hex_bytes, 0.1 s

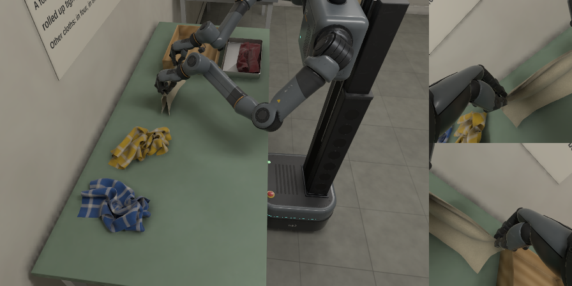R -173 848 1305, -25 97 3, -96 -25 15, 0, tips 16 40 125, 24 53 126, 6 52 125, -14 42 56. L -207 847 1093, -25 97 4, 96 26 -15, 0, tips 16 -36 124, 24 -51 125, 6 -53 125, -14 -43 56. Base. Camera 963, 1 73 68, 100 -1 0

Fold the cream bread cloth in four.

7FE82F7D27868057FFFFF8008008008008008008008008008008008007FD7CD7CF8688167F7FFF800800800800800800800800800800800800800800800
